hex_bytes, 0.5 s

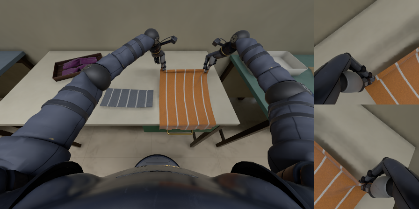R 314 453 555, -16 94 -29, -21 25 94, 0, tips 14 43 124, 26 48 125, 6 51 126, -10 43 56, -22 42 51. L 40 449 567, 17 94 -28, -17 -25 -95, 0, tips 16 -45 124, 26 -46 124, 7 -50 127, -10 -43 56, -22 -42 51. Base. Head 0 57. Camera 1403, 0 84 54, 100 0 0

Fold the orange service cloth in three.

7D48C98226FC7D27F3FFF8008008008008008008008008008008008008008008007D874083A8F47E57F6FFF800800800800800800800800800800800800800800800800800800800800
